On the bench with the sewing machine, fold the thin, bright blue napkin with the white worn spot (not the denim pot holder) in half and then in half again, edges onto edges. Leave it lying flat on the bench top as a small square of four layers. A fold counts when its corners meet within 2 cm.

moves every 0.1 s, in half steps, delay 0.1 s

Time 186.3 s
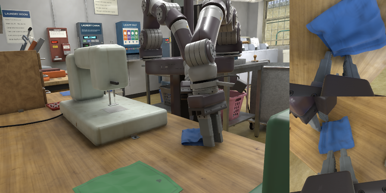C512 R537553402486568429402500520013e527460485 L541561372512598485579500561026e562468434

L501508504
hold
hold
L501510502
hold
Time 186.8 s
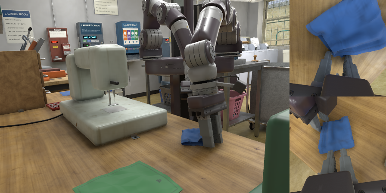C512 R537553402486568428402500520013e527460485 L541561372512598485579500561026e562469434

hold
hold
L501508504
L501508504502500499500
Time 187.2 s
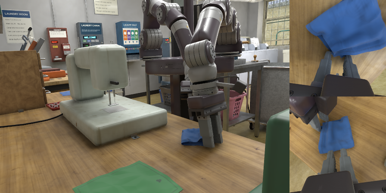C512 R537552402486568428402500520013e527460485 L541561372512598485579500561026e562469434

hold
hold
L503508503500500500490
L505508506
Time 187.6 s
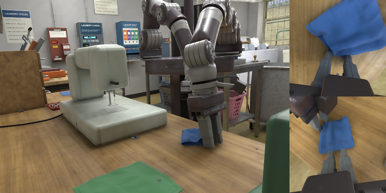C512 R537552402486568428402500520013e527460485 L541561372512598486579499561026e562470434

L509506508502500499496
hold
L505506506
hold
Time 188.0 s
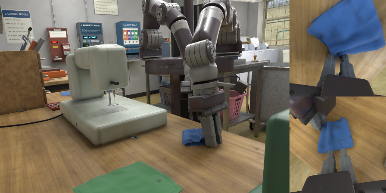C512 R537553402486568428402500520013e527460485 L542561373513598486579498561014e562469434

hold
hold
L504498505
L504488505
L503476503
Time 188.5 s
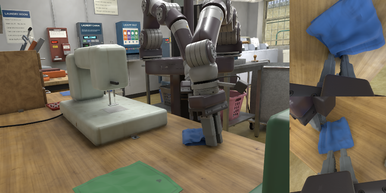C512 R537553402486568429402500520013e527460485 L542561373513598486579498561014e562468434

L500470503
L501480504
L500492503
hold
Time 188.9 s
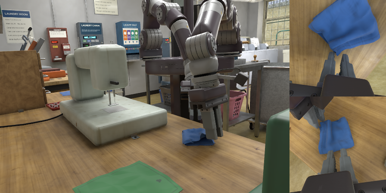C512 R537552402486568428402500520013e527460485 L542556373513598486579498561014e562465435

hold
L490492510503508503540
L480484519505516506540
L475480526509522508540
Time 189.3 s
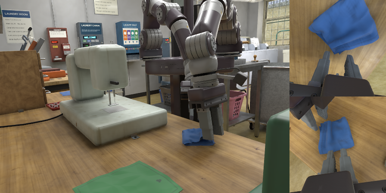C512 R537553402486568429402500520013e527460485 L541556374511599487582498558047e562464435

L475480526509524508540
L476482525509522508500
L480484519508516506500
L489490512504510505500
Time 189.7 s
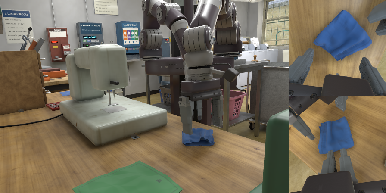C512 R537553402486568429402500520013e527460485 L536552379504600492590500544094e562460436

hold
L500498503500500500500
hold
hold
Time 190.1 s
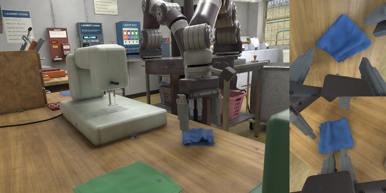C512 R537553402486568429402500520013e527460485 L534552380502600493591501541094e562459437

R499486508500500500540 L509486505500492500500
R500472518500500500540 L519474510500482500500
R498458530500500500540 L525460515500474500500
R498450535500500500540 L530454517500470500500
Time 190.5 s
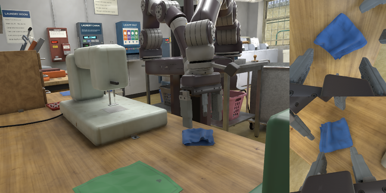C512 R537550404486568429402500520049e527458487 L536549381503600493588501547094e563456437

R496446537500502500539 L532450517502470499500
R496446537 L532452517502468499500
R497448534 L531452516502468499500
R497450531500500500500 L530454517500470500500
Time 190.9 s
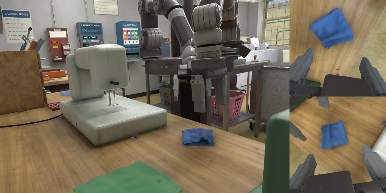C512 R536538412485568428402500520094e525448495 L544538384504600495574500568094e567446440

R497458528e497452513 L524462514500476500500e510476510
R498470520e501458502 L519472510502482499500e512482511
R499486511 L511484507502490499500e504492505
R500494503 Le501496502
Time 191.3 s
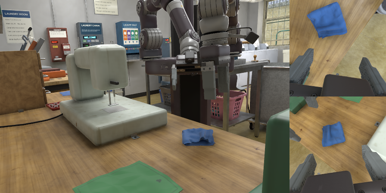C512 R536530417486568428402500520094e524439499 L548531387505600495562500579094e570439443

hold
hold
hold
hold
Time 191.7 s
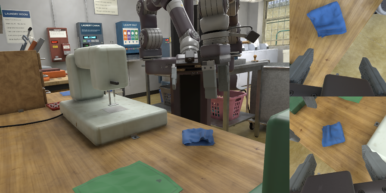C512 R536530417485568429402500520094e524438499 L548531387506600496561500579094e571438444

hold
hold
hold
hold
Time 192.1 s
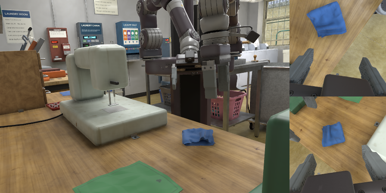C512 R536530417485568429402500520094e524438499 L548531387506600496561500579094e570438444

done
